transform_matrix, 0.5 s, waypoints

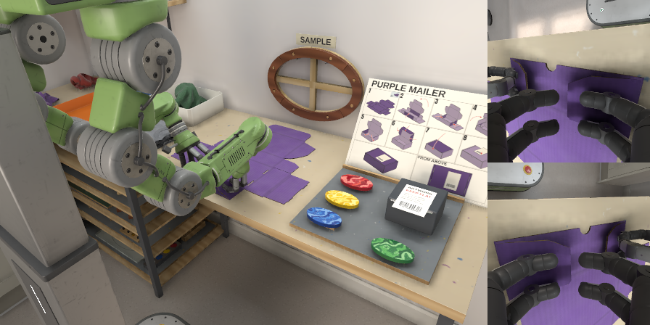R 411 -35 26, 2 58 -82, 2 82 58, 20, tips 18 -18 131, 18 18 130, -18 18 130, -18 -18 131. L 415 59 24, -1 -57 -82, 2 82 -57, 20, tips 18 18 130, 18 -18 131, -18 -18 131, -18 18 130. Base. Camera -288 -741 682, 65 56 -51, 63 -78 -7
right matrix: -1.000 0.025 0.017 0.411 0.030 0.817 0.575 -0.035 0.000 0.576 -0.818 0.026; gripper: 0.020; thumb: 0.018 -0.018 0.131; index: 0.018 0.018 0.130; middle: -0.018 0.018 0.130; ring: -0.018 -0.018 0.131
left matrix: -1.000 0.024 -0.015 0.415 0.028 0.820 -0.572 0.059 -0.002 -0.572 -0.820 0.024; gripper: 0.020; thumb: 0.018 0.018 0.130; index: 0.018 -0.018 0.131; middle: -0.018 -0.018 0.131; ring: -0.018 0.018 0.130
base: 0.000 0.000 0.000

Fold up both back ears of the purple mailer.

right matrix: -1.000 0.028 0.013 0.427 0.031 0.903 0.429 -0.096 0.000 0.429 -0.903 0.078; gripper: 0.021; thumb: 0.019 -0.018 0.131; ring: -0.018 -0.018 0.130
left matrix: -1.000 0.028 -0.006 0.433 0.027 0.905 -0.425 0.120 -0.006 -0.425 -0.905 0.077; thumb: 0.019 0.019 0.130; ring: -0.018 0.019 0.131
